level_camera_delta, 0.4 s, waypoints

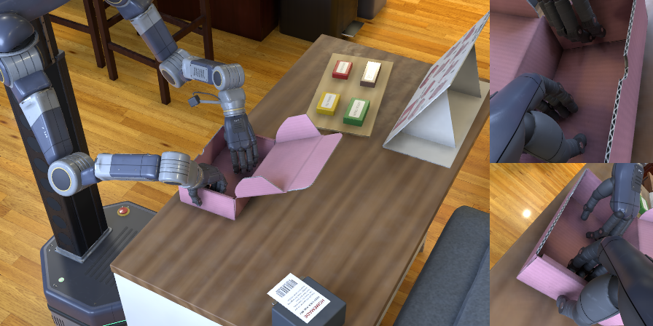R -159 1286 1273, 1 100 1, 48 -2 88, 25, tips 16 28 123, 21 67 125, 4 69 125, -12 71 121, -27 67 109. L -76 1303 1414, 0 100 0, -22 0 97, 31, tips 15 -26 123, 21 -72 125, 4 -73 125, -12 -75 122, -27 -77 109. Base. Camera 1320, -3 68 74, 100 4 0

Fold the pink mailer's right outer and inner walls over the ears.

R497504497499499501482t501512497i499492498m500496499r500498500l500497500 L497513504502501500510t500507501i500497500m500498500r500500500l500500500 B500500500
